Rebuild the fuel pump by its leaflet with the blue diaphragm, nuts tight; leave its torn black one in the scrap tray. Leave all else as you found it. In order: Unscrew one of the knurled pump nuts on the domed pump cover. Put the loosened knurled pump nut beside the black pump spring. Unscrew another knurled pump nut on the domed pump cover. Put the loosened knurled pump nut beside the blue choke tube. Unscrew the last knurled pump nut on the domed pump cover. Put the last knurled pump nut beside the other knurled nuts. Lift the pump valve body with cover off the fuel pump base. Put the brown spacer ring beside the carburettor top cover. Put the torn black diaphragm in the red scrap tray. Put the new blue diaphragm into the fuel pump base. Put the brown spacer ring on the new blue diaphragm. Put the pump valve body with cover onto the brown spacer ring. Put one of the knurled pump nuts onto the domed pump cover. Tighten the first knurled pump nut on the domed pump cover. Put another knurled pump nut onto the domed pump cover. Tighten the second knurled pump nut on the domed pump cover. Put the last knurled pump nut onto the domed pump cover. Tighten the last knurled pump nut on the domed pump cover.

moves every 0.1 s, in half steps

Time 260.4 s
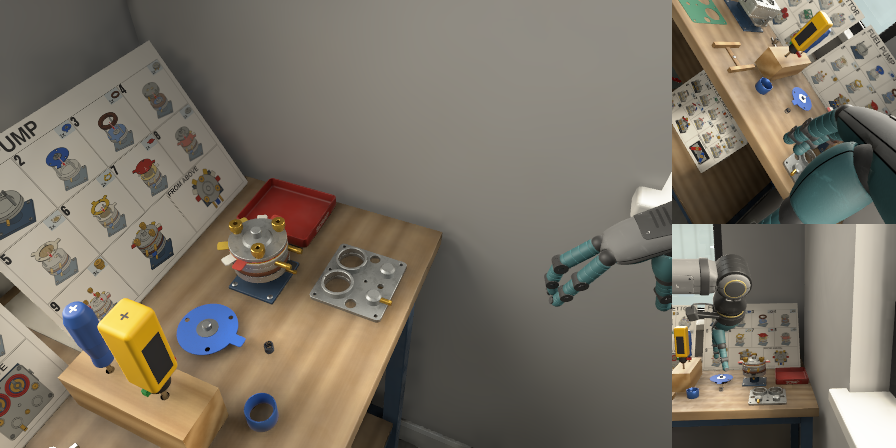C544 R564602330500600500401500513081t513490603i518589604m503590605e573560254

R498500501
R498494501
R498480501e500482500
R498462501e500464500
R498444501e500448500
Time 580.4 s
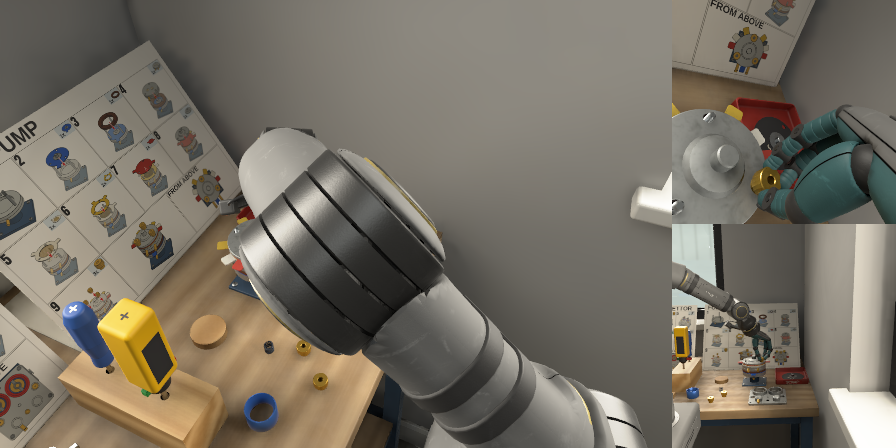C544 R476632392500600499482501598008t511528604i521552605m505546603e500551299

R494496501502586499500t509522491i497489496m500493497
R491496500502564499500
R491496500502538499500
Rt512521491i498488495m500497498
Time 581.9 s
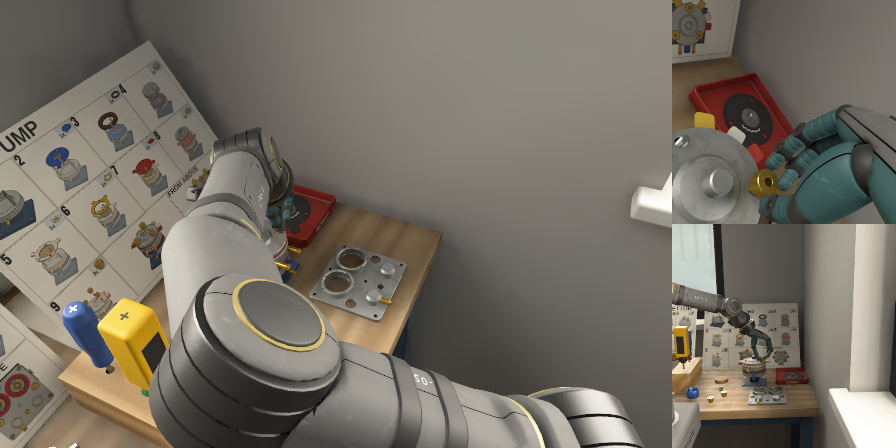C544 R475631392500600501517499599016t509524604i520556605m505549603e486566291

Rt504495500i500501500m501513502
Rt502499500m500505501
Rm500500501
hold
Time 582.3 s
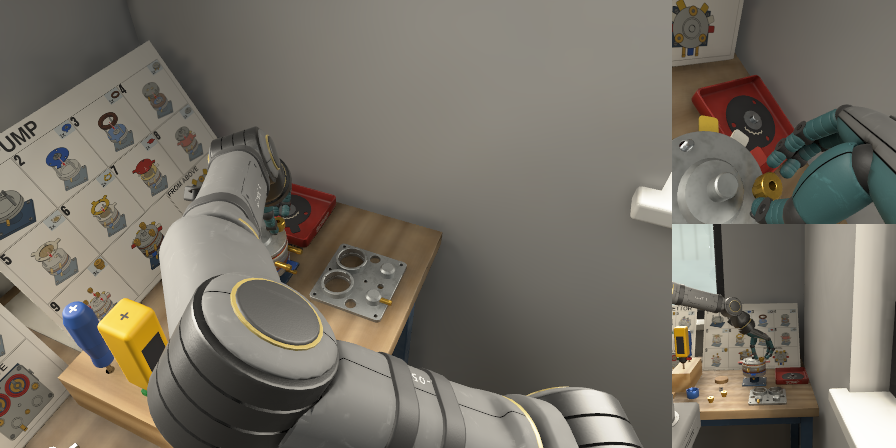C544 R475632392500600500517500599025t512520604i520557605m505559605e486566291

R501492502
R501478502
R507466481500480500500
R518462445500444500500
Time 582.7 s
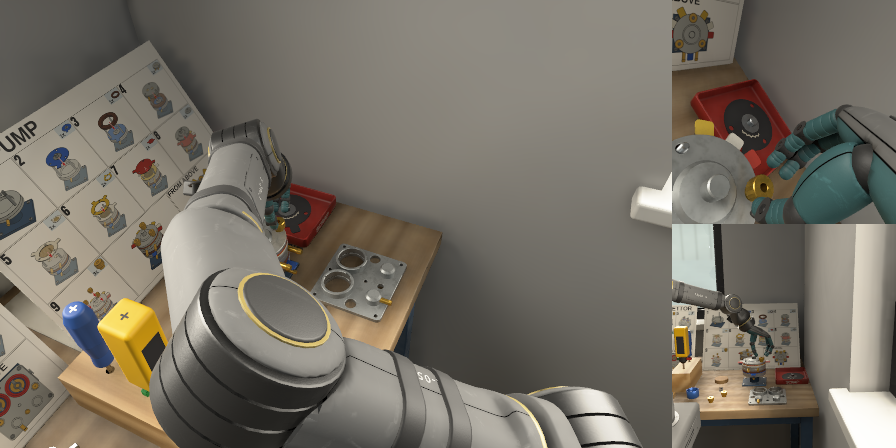C544 R475628391500600500512500599025t512521604i520557605m505558605e487564291

R531470408500412500500
R540482384500392500500i500501500
R537498387500396500500
R527506407499416498500e684422528
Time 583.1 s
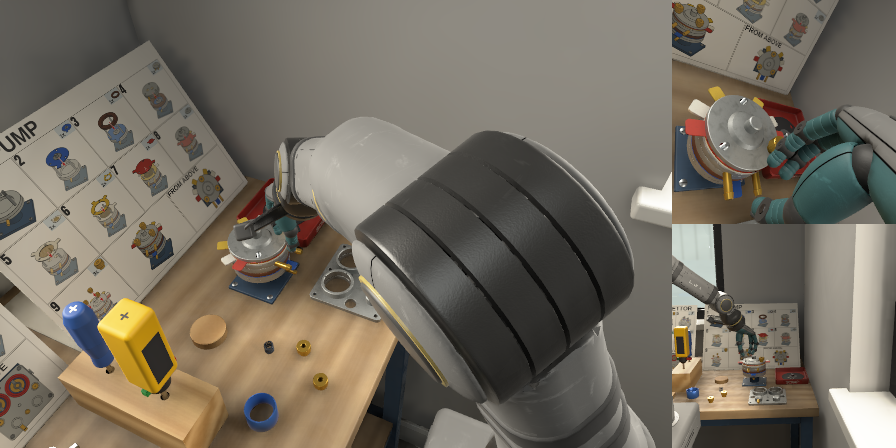C544 R481625374500600501458499591025t512521604i520558605m505558605e515541288

R520512431497438499500e629462525
R515514444496452497500e579484511
R516514450497456499500e547492497
R516512450497456499500
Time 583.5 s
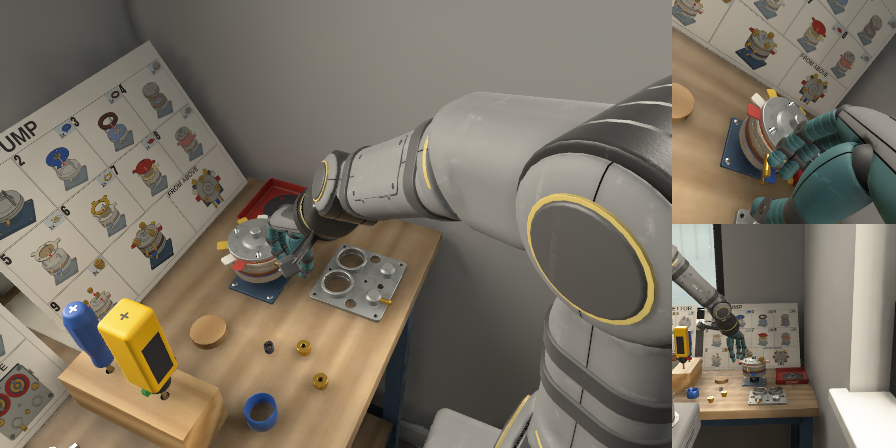C544 R484627365500600500434500575025t512521604i520558605m505558605e532536290

R519520438497442499500
R523532418500422500500e499500480
R529552407500402500500e503500505
R530568404501390502500
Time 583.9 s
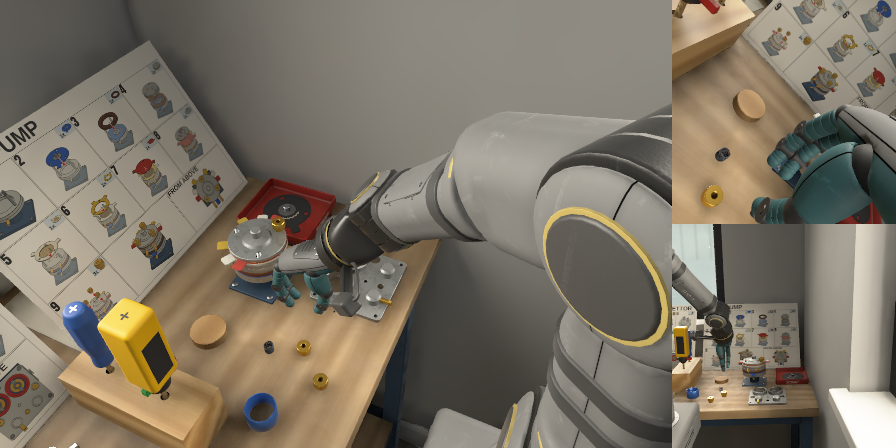C544 R488633351501600500409501541025t512521604i520558605m505558605e533535287

R526580415500382500500
R522588430500380500500
R515572453498402501500
R508546474498440501500
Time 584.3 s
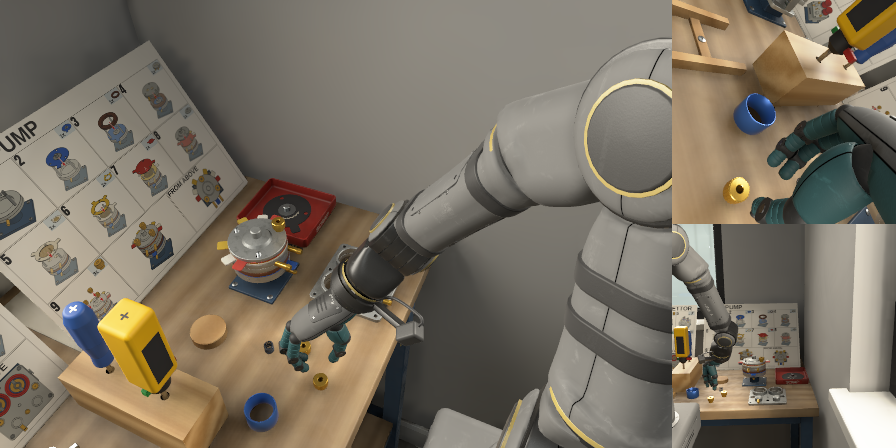C544 R491646340500600500402500481025t512521604i520558605m505558605e544538307

R504520489500472500500
R500506496
hold
hold
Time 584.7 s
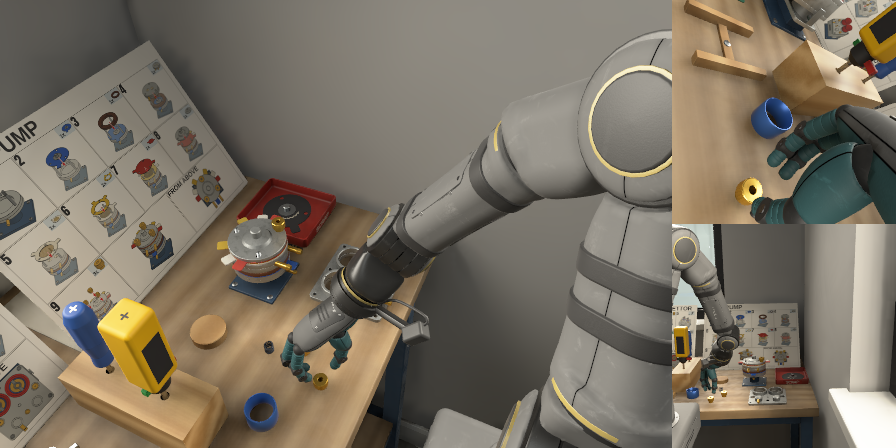C544 R491648339500600500404500474025t512521604i520558605m505558605e547540312

R499512498
R501526497
R501538497
R502538499
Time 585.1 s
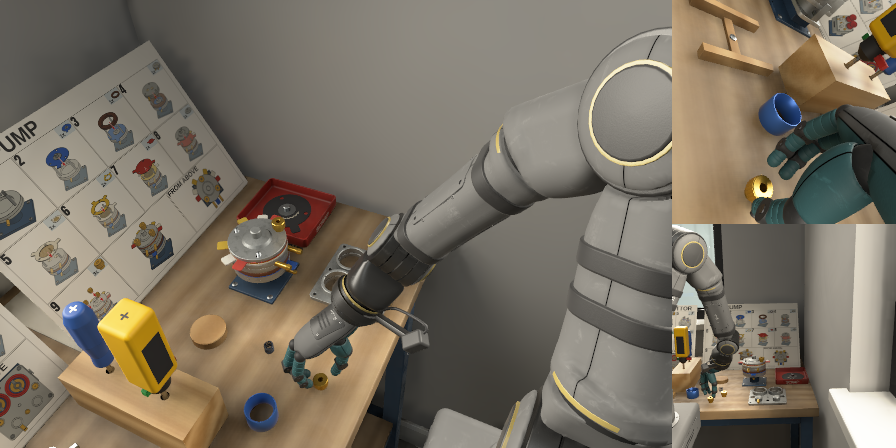C544 R491652339500600500404500474025t512521604i520558605m505558605e549541316

R502526499
R499514498
hold
hold
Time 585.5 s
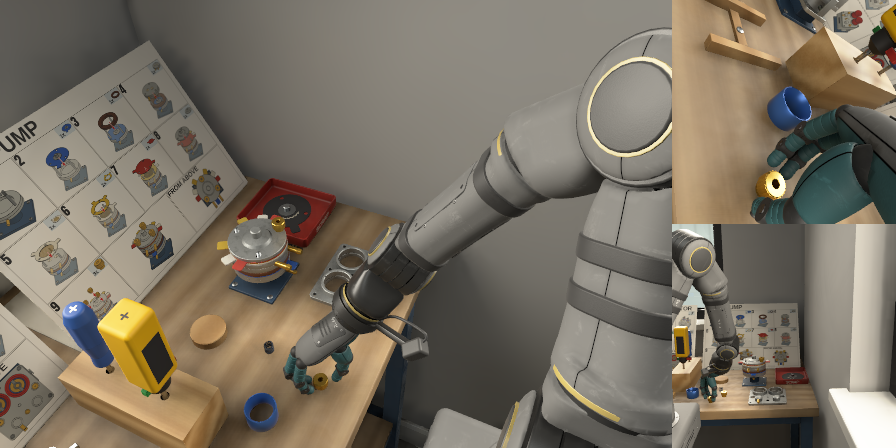C544 R491654339500600500404500474025t512521604i520558605m505558605e551543319

hold
Rt500501501i500498500m500497500
Rt500503501i500495500m500495500
Rt500504500m500495500
Rt500505500i500495500m500495500
Rt500505500i500495500m500495500
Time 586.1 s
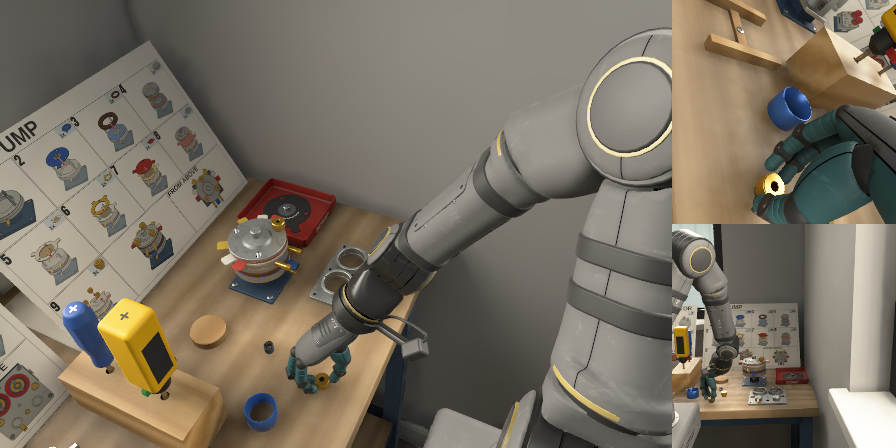C544 R491654339500600500404500474017t513524605i520553605m505553605e551543319

Rt500502500i500495500m500499500
Rt500499500i500495500
Ri500495500
Rt500506499i499499500m500496499
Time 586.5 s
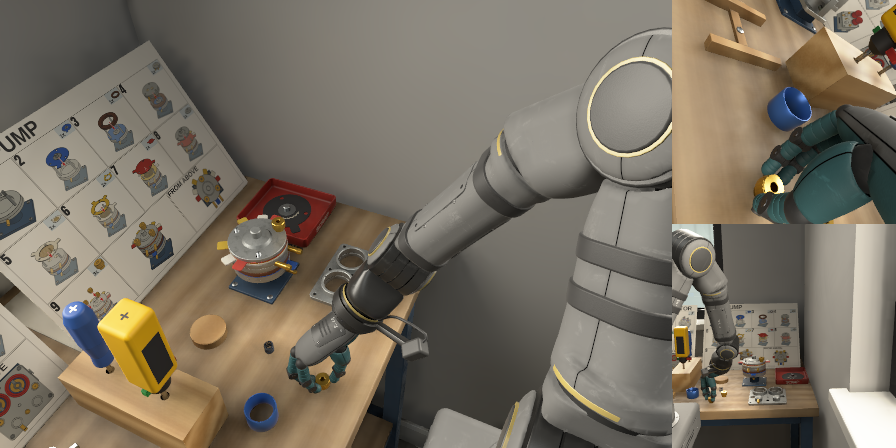C544 R491654339500600500404500474015t513523605i521548606m506552606e551543319

Rt501514497i499497499m500494498
Ri499498498
Rt501513496i499496498m499494497
Ri499495498m499493497
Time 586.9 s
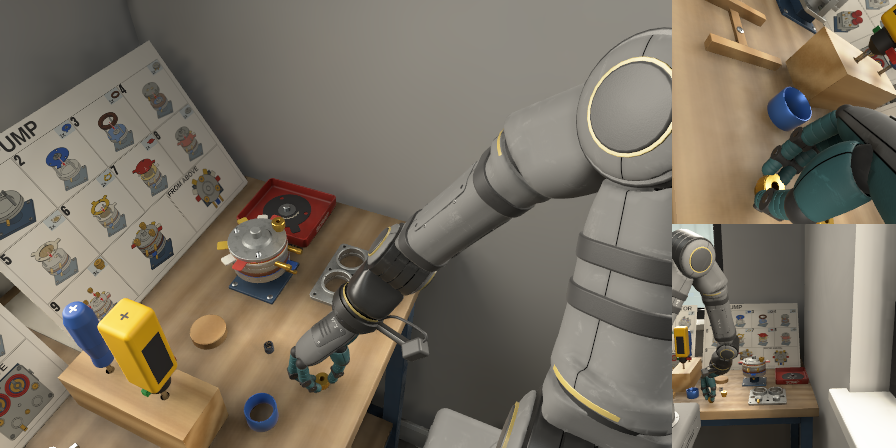C544 R492654339500600500403500474011t513526605i520549605m506552606e551543319

hold
Rt501512496m500492497
hold
Rt501513496
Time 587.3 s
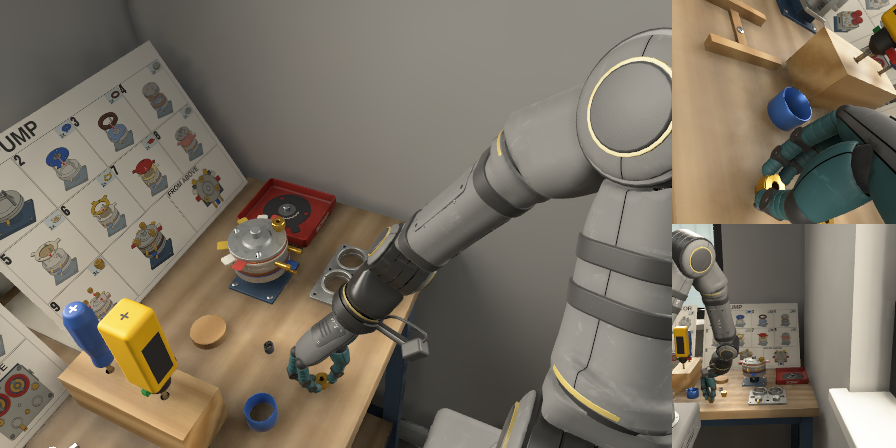C544 R491654339500600500404500474011t513527604i520548605m506552606e551543319

R498488501
R498468501i499494498
R495444507500496500500t501514495m499491496
R489420519500490500500
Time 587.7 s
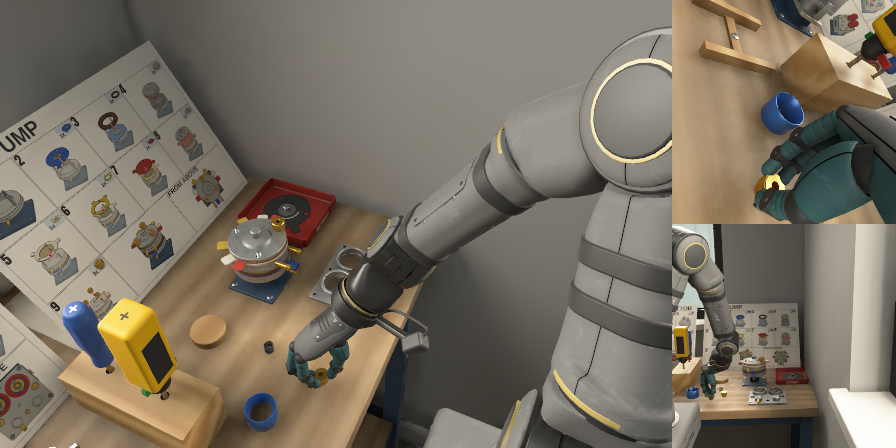C544 R491650339500600500404500473011t513527604i521548605m506552606e549541315

R478406533500482500500t501515495i498494498
R470400548500478500500t501516495m500490496
R461406563499476498500
R452416576497476499500
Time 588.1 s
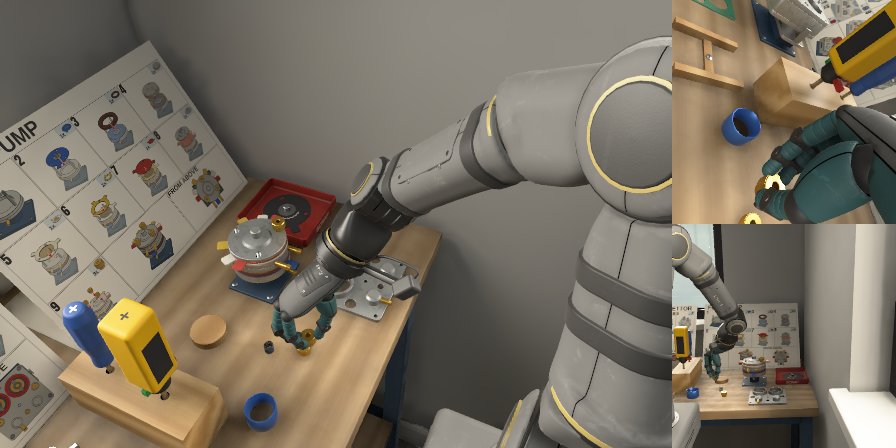C544 R487635345500600501407500463011t513527604i520548605m506552606e545538308

R445434588498476501500
R439452600500476500500
R434470607500478500500e498570621
R431482611500478500500e484588625
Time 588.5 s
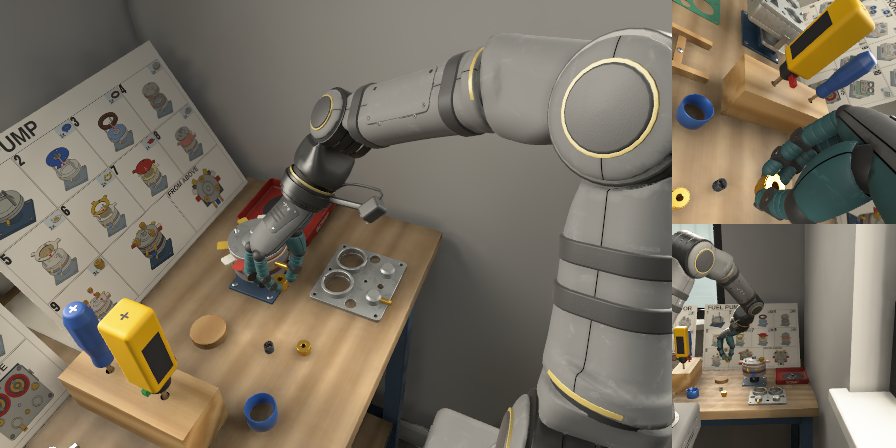C544 R478626360500600500413500451011t513527604i520548605m506552606e546545324

R428490614501478502500e469604621
R429494616503478501500e446616610
R431498611503478501500e426624595
R436504603502478499500e404628572
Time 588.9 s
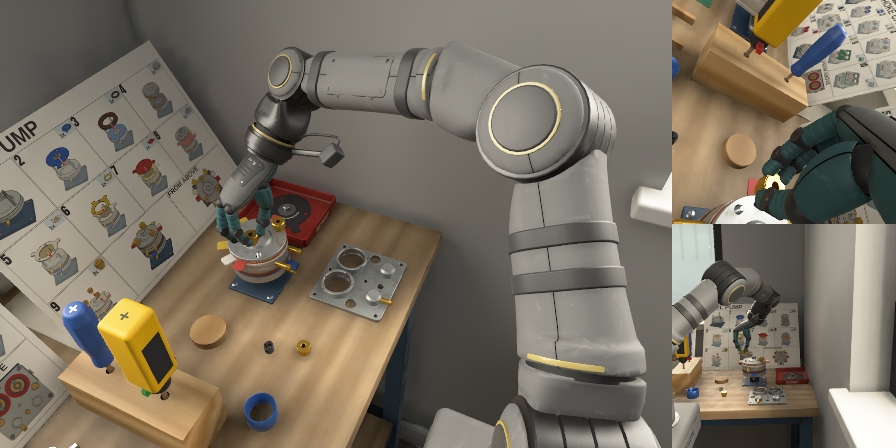C544 R467624379500600500420500440011t513527604i520548605m506552606e540563342

R447514585500478500500
R459526564501478502500
R474530539503480501500
R485520520
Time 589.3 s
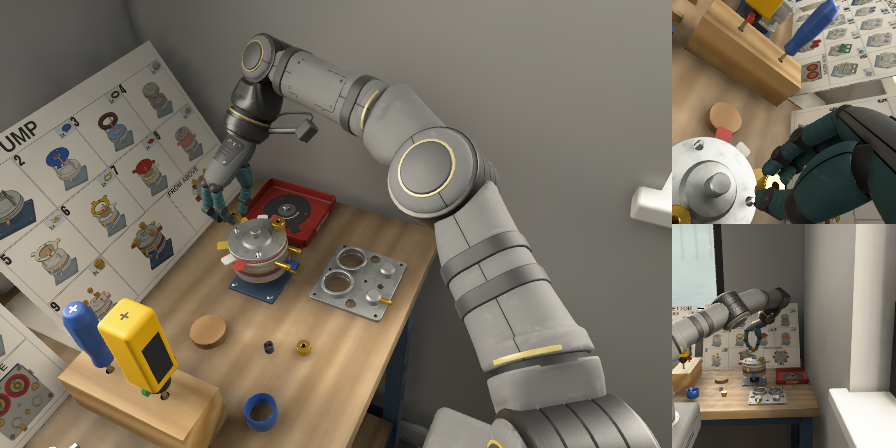C544 R460628391500600499428500431011t513527604i520548605m506552606e523582349

hold
R499500503500498500500
R500498500500500500500
hold
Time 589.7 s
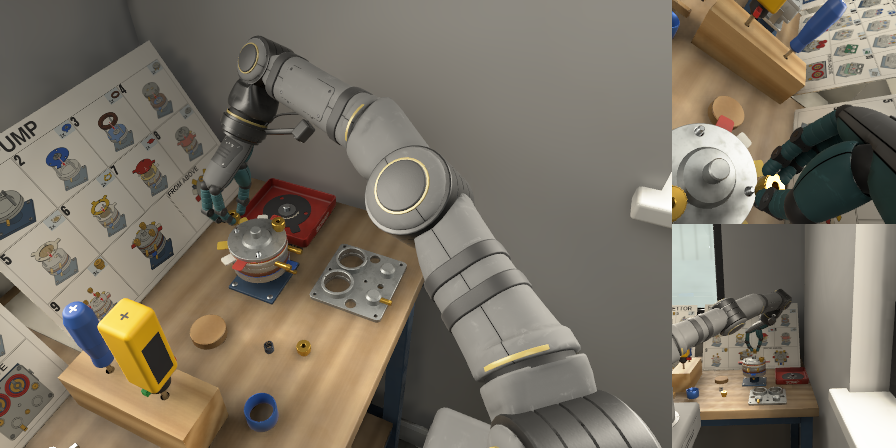C544 R459629392500600500430500429011t513527604i520548605m506552606e519585348

hold
hold
R499506498
R501512497t500515495m499489495
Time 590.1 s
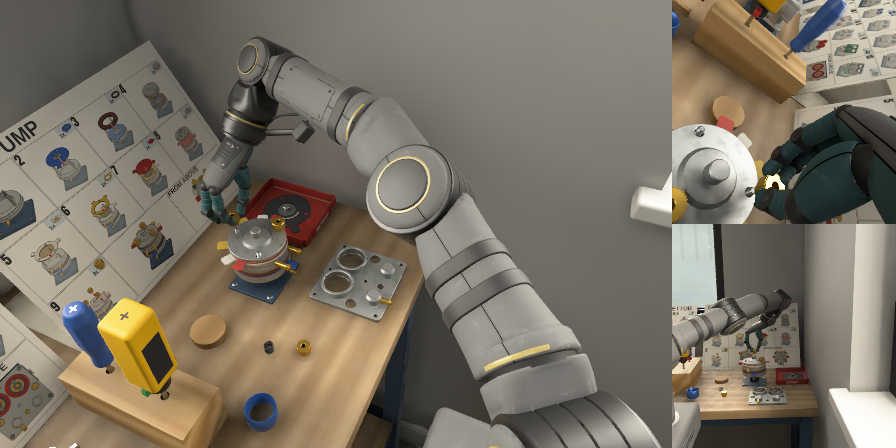C544 R459629392500600500430500429011t513527604i520548605m506552606e519585348

R500516496
R500514496
R501512497
R500510500500506500500
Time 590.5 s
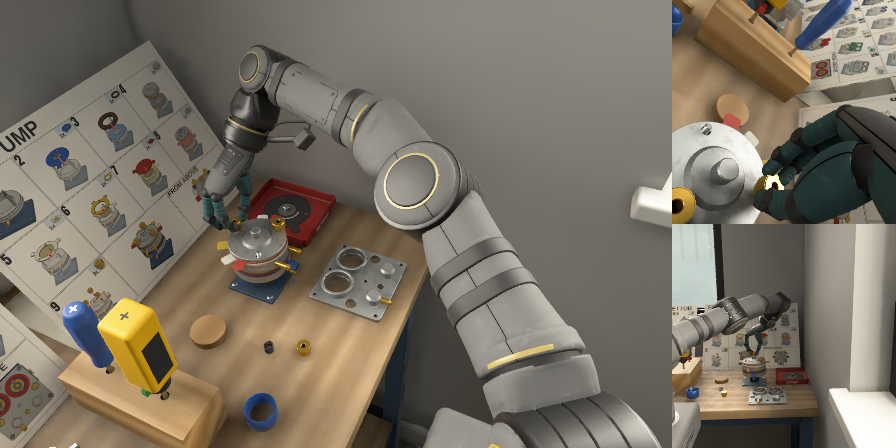C544 R459632391500600500430500429011t513527605i520548605m506551605e521584349

R498506501500532500500
R498506501500566500500
R499504503500592500500
R499504503501606502500e586400468
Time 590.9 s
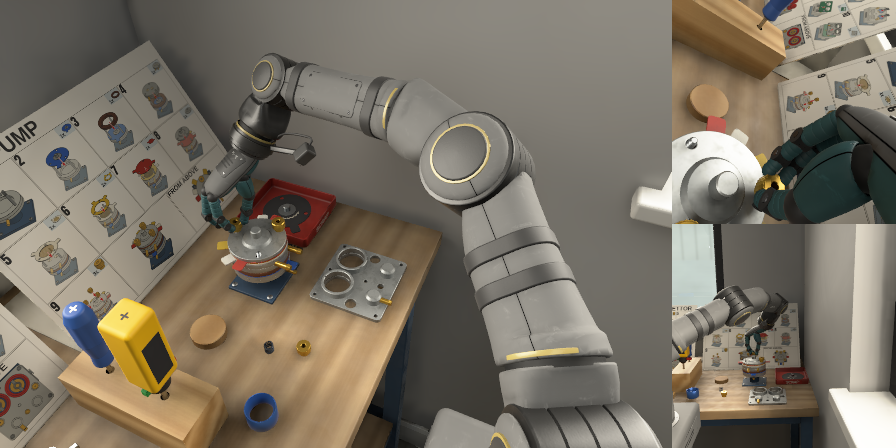C544 R459632391501600500410501456011t514526605i520548605m506551605e531576349

R500504504501612502500
R500504504501614502500t499517494m499492496e541408447
R501504506501614502500
R501504506501614502500e492422437
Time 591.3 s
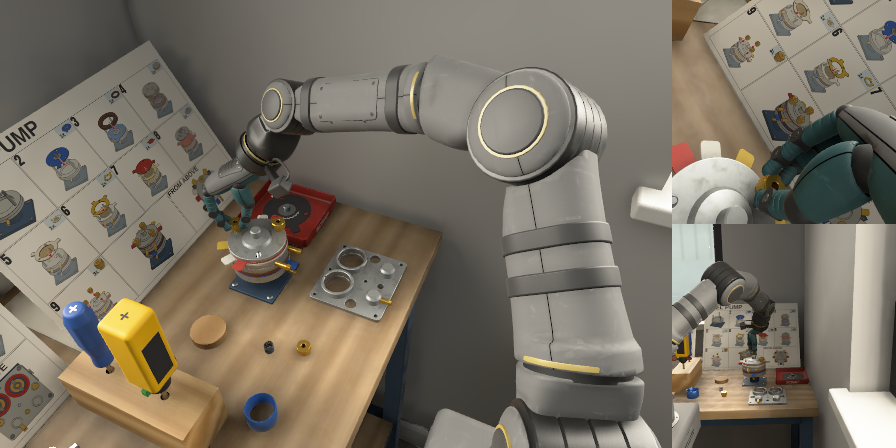C544 R459632391501600500402501517011t513526605i520548605m505551605e539561341

R502504504501614502500e466426428
R502504504499612503500e444436425
R502502504499604503500
R502502504501594502500
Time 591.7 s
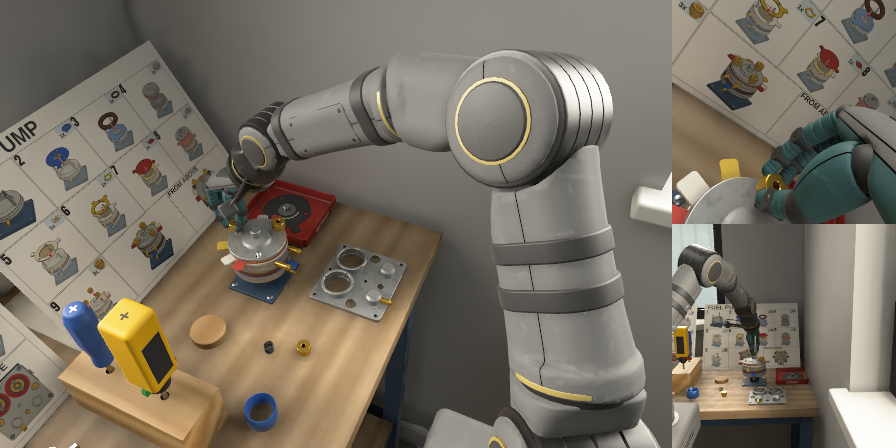C544 R459632391501600499429501570010t513527604i520548605m505552605e532550329

R502502504501590502500
R502502504503596501500t499515495
R504502505503596501500e469512504
R504502505503572501500
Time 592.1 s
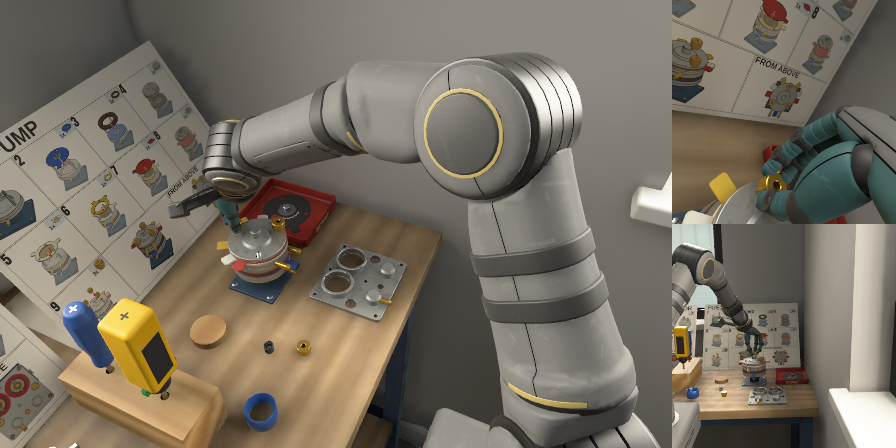C544 R458632391500600499472501596010t511527604i520548605m505552605e526549326

hold
R504502503502516499500
hold
hold
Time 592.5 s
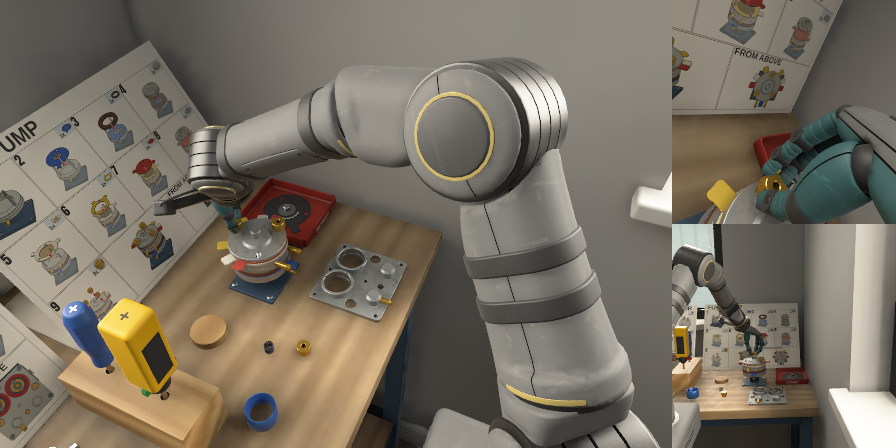C544 R458632391500600500483499598011t511527604i520548605m505552605e525550327

Rt501514496
R505504502499498498500t500507498i500497499m500495499
R505506502499494498500t500500499i500501500m500500501e511504510
R505508502499486498500t500499500m500501500e520506515
R504508503500472500500t500499500i499502500m500502499e535508523
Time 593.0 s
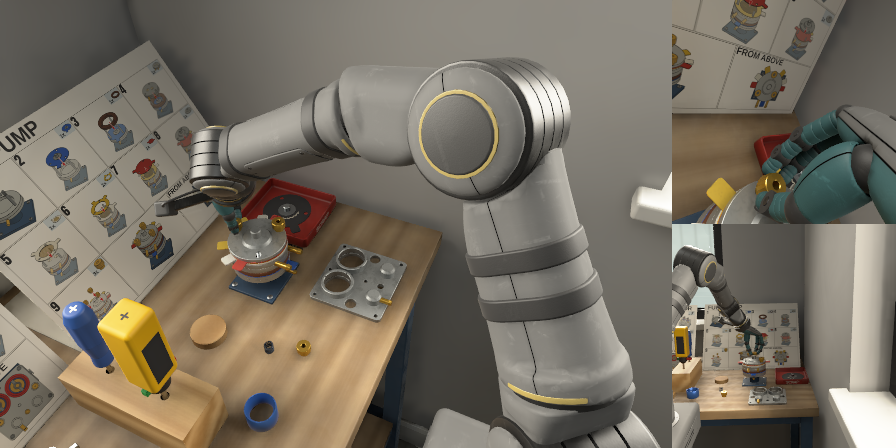C544 R459632391500600500480500598014t512525604i520550605m506553606e526550328

R503508501497436499500t499498500i500502500m500502499e565516538
R503506501497398499500t500497500i500503500m500504500e596532556
R503502501499372498500m500502501
R501496502501360502500t500499500m500499500
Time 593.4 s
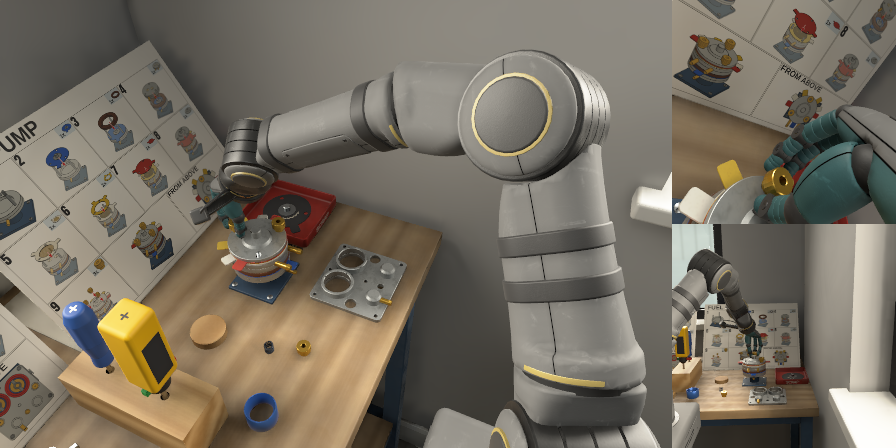C544 R459634391502600498439502579020t512523604i520553606m506557605e538555335

R501494506502356504500i500503500m500499500
R502494508500352504500
R503496507499350503500e498644565
R504500505497350504500t501500500e435598540
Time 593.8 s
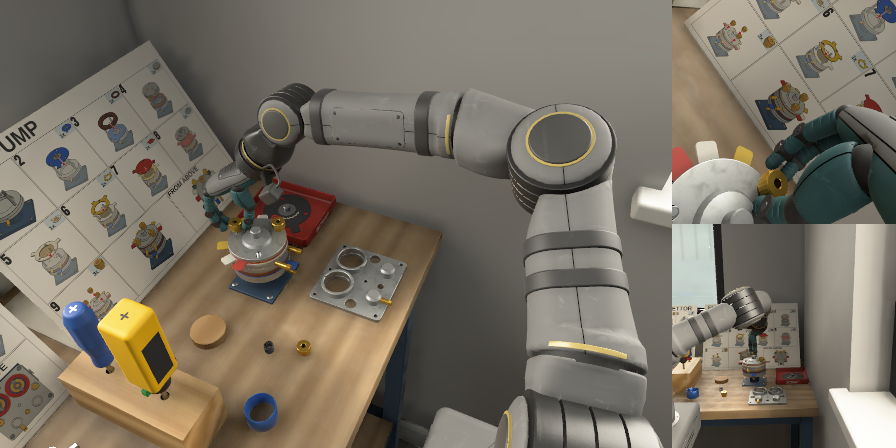C544 R459633392502600500401502511021t512522604i520556606m506556605e550578350

R500500500497360504500e391558519
R496498497497374504500e364540503
R495496498499392503500
R496496497499424503500
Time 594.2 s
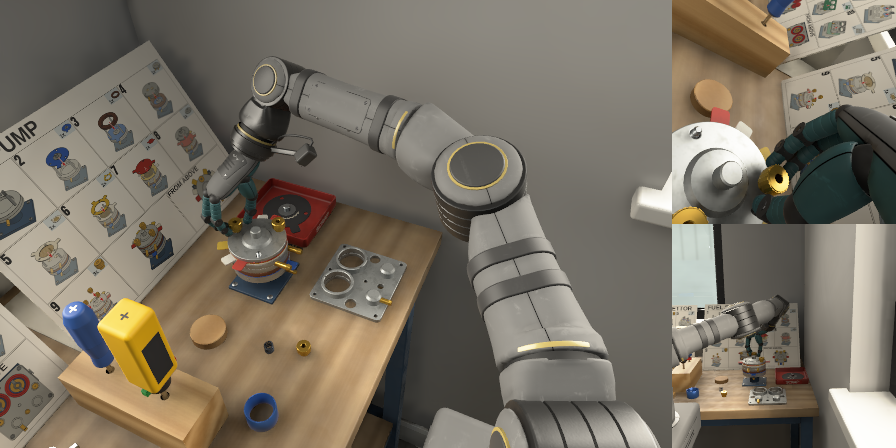C544 R459633392501600500418501443021t513522604i520556606m506556605e531586352

hold
R500498496m500501500
hold
hold
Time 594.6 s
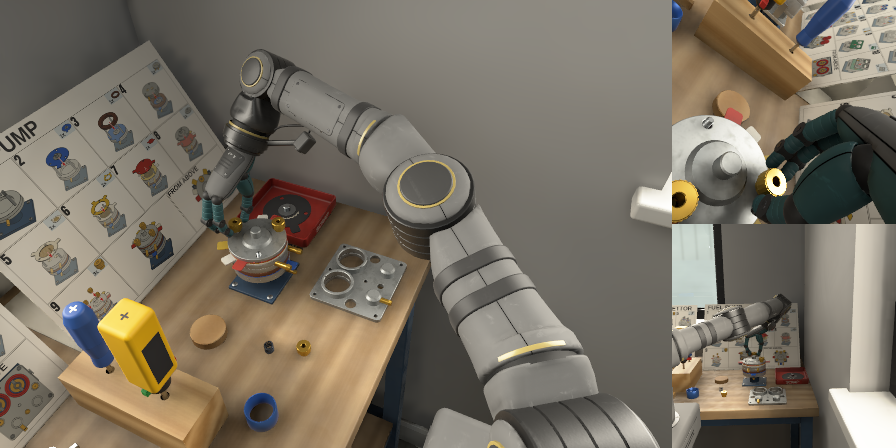C544 R459633392500600500430500429021t513522604i520556606m506556605e523590350

hold
Rt500505500i500494500m500495500
hold
Ri500494500m500495500
Rt500499500m500495500
